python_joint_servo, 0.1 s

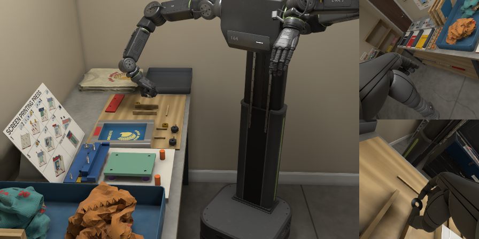R joints -6 81 -37 85 116 -71 -137, 235 -462 87, 0 0 -100, -50 86 0, 10, tips 14 23 91, 15 53 92, 5 38 53, -9 35 47, -18 35 43. L joints 144 65 -128 115 87 -67 48, 498 282 494, 0 0 -100, -100 0 0, 81, tips 13 10 103, 18 -89 104, 3 -90 105, -11 -90 102, -24 -88 86. Torso joints 922. Base. Camera 1638 702 962, -72 -50 -48, -57 82 -2
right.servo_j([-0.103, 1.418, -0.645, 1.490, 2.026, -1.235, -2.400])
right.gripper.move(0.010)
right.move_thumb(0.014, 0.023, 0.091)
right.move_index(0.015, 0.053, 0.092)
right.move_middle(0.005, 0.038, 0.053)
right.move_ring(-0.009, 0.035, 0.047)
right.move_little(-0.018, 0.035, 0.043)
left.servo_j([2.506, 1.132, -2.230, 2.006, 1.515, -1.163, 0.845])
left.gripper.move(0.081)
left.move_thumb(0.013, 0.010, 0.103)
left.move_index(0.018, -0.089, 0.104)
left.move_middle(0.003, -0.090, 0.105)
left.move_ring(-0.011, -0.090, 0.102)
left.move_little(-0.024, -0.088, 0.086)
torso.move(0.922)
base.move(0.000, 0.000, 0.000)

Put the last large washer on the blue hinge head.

right.servo_j([-0.101, 1.417, -0.645, 1.490, 2.024, -1.236, -2.397])
right.gripper.move(0.000)
right.move_thumb(0.015, 0.027, 0.089)
right.move_index(0.016, 0.046, 0.089)
left.servo_j([2.505, 1.132, -2.230, 2.004, 1.516, -1.162, 0.843])
base.move(0.022, 0.017, -0.010)
